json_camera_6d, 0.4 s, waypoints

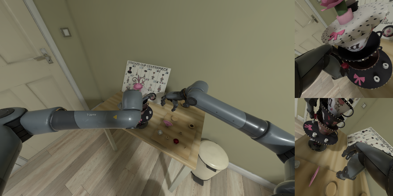R 133 55 629, -10 72 69, -74 -52 44, 54, tips 16 11 124, 27 82 125, 6 82 124, -13 40 67. L -96 88 561, 9 70 71, 69 47 -56, 20, tips 16 -27 123, 25 -63 124, 6 -64 124, -14 -43 57. Base. Head -6 39. Camera 1302, 0 -78 -62
{"right": {"position": [0.133, 0.055, 0.629], "rotation": [-0.668, 0.464, -0.582, -0.737, -0.517, 0.435], "gripper": 0.054, "thumb": [0.016, 0.011, 0.124], "index": [0.027, 0.082, 0.125], "middle": [0.006, 0.082, 0.124], "ring": [-0.013, 0.040, 0.067]}, "left": {"position": [-0.096, 0.088, 0.561], "rotation": [0.721, -0.538, 0.437, 0.686, 0.469, -0.556], "gripper": 0.020, "thumb": [0.016, -0.027, 0.123], "index": [0.025, -0.063, 0.124], "middle": [0.006, -0.064, 0.124], "ring": [-0.014, -0.043, 0.057]}, "base": [0.000, 0.000, 0.000], "head": [-0.112, 0.673]}

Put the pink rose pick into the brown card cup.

{"right": {"position": [0.133, 0.055, 0.628], "rotation": [-0.668, 0.464, -0.582, -0.737, -0.517, 0.435], "gripper": 0.054, "thumb": [0.016, 0.011, 0.124], "index": [0.027, 0.082, 0.125], "middle": [0.006, 0.083, 0.124], "ring": [-0.013, 0.040, 0.066]}, "left": {"position": [-0.095, 0.091, 0.564], "rotation": [0.721, -0.537, 0.437, 0.686, 0.469, -0.556], "gripper": 0.005, "thumb": [0.017, -0.033, 0.122], "index": [0.025, -0.060, 0.123], "middle": [0.006, -0.061, 0.123], "ring": [-0.013, -0.043, 0.057]}, "base": [0.000, 0.000, 0.000], "head": [-0.112, 0.673]}
